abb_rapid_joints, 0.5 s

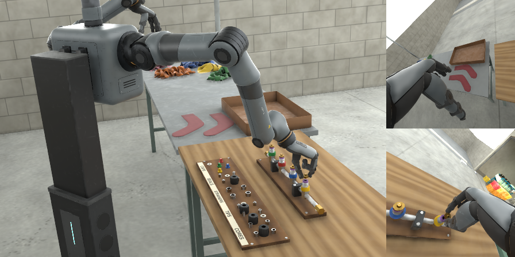R joints 13 100 -79 100 9 -34 140, 356 -627 114, 1 -3 -100, 50 -87 3, 5, tips 15 31 124, 25 60 125, 6 45 63, -13 42 57. L joints 48 66 -19 123 63 -98 51, 561 230 530, 0 0 -100, -100 0 0, 96, tips 17 13 122, 29 -106 123, 6 -107 125, -18 -107 121. Torso joints 875. Base. Camera -1036 -1279 841, 73 59 -34, 61 -79 -7
T_ROB_R: MoveAbsJ [13.4,100.5,-79.4,100.1,8.8,-34.1,140.1], vmax, fine, tool0;
T_ROB_R: g_MoveTo 4.7;
T_ROB_R: Set_thumb [15.2,31.3,123.8];
T_ROB_R: Set_index [24.7,60.1,125.3];
T_ROB_R: Set_middle [5.6,44.9,63.4];
T_ROB_R: Set_ring [-13.5,42.2,56.9];
T_ROB_L: MoveAbsJ [48.2,66.5,-19.5,123.3,63.2,-97.5,51.3], vmax, fine, tool0;
T_ROB_L: g_MoveTo 96.0;
T_ROB_L: Set_thumb [17.0,12.7,122.0];
T_ROB_L: Set_index [29.1,-106.0,123.5];
T_ROB_L: Set_middle [5.6,-106.9,124.6];
T_ROB_L: Set_ring [-18.0,-107.0,121.0];
Set_torso [874.8];
Set_base [0.0,0.0,0.0];

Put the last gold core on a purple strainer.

T_ROB_R: MoveAbsJ [13.0,97.7,-79.3,97.7,7.8,-34.4,140.6], vmax, fine, tool0;
T_ROB_R: g_MoveTo 0.0;
T_ROB_R: Set_thumb [19.2,40.3,121.8];
T_ROB_R: Set_index [23.7,50.3,122.2];
T_ROB_R: Set_middle [5.6,44.4,64.1];
T_ROB_R: Set_ring [-13.5,43.2,55.9];
Set_base [-0.1,0.0,0.0];
